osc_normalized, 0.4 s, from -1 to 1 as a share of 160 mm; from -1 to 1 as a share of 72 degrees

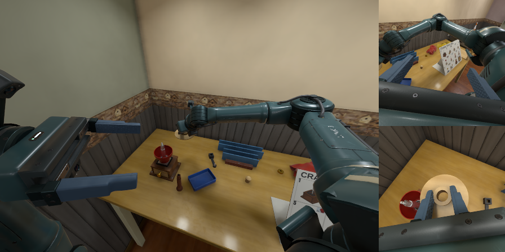R 595 -228 248, 69 0 -73, 0 -100 1, 33. L 289 -14 468, -14 -97 -22, -99 15 -2, 110. Base. Camera 111 -37 612, 77 -34 -54, -41 -91 0

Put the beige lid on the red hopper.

[0.044, 0.540, -0.028, 0.001, -0.001, 0.080, 0.56, 0.000, 0.000, 0.000, 0.000, 0.000, 0.000, -1.00, 0.000, 0.000, 0.000]
